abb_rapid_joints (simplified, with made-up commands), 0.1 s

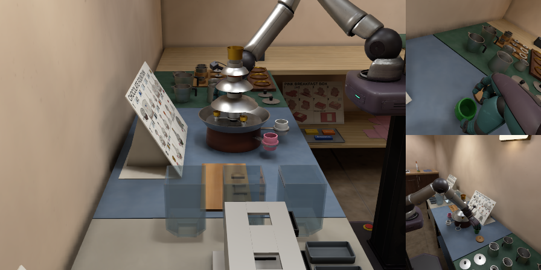R joints 42 58 36 97 75 -47 -37, 595 -219 70, 25 6 -97, 24 -97 0, 37, tips 15 11 124, 15 83 125, 6 44 74, -10 40 66, -21 39 59. Torso joints 689. Base. Camera 685 1435 642, -2 -92 -39, -100 2 -1
MoveAbsJ [42.0,58.2,35.6,96.7,74.7,-47.2,-37.5], v10, fine, tool0;
g_MoveTo 37.4;
Set_thumb [15.1,10.8,124.2];
Set_index [15.2,82.9,125.4];
Set_middle [6.2,43.6,74.0];
Set_ring [-10.2,40.0,65.9];
Set_little [-21.2,38.8,59.4];
Set_torso [688.9];
Set_base [0.0,0.0,0.0];

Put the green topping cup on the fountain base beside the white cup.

MoveAbsJ [41.2,60.7,34.4,96.0,71.9,-47.0,-35.0], v100, fine, tool0;
g_MoveTo 31.5;
Set_thumb [15.0,14.6,124.2];
Set_index [15.3,77.9,125.4];
Set_middle [6.3,43.7,74.2];
Set_ring [-10.3,39.9,65.8];
Set_little [-20.9,38.8,59.5];
Set_base [0.0,-0.1,0.0];
